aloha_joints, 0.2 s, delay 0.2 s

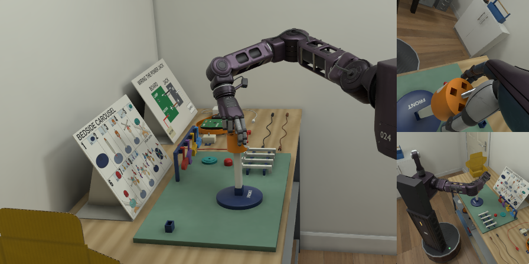R joints 35 103 -43 101 136 -74 -86, 324 -394 217, 1 -1 -100, 19 98 -1, 76, tips 13 -5 104, 20 84 105, 5 84 105, -8 33 55, -18 33 50. Torso joints 629. Base. Camera 1028 799 730, -41 -85 -34, -88 46 -7
[0.606, 1.804, -0.750, 1.763, 2.378, -1.298, -1.496, 0.94, 0.013, -0.005, 0.104, 0.020, 0.084, 0.105, 0.005, 0.084, 0.105, -0.008, 0.033, 0.055, -0.018, 0.033, 0.050, 0.629, 0.000, 0.000, 0.000]

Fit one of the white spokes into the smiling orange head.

[0.623, 1.918, -0.735, 1.835, 2.460, -1.300, -1.478, 0.66, 0.013, 0.008, 0.105, 0.020, 0.071, 0.105, 0.005, 0.075, 0.105, -0.008, 0.033, 0.056, -0.017, 0.033, 0.050, 0.628, 0.000, 0.000, 0.000]
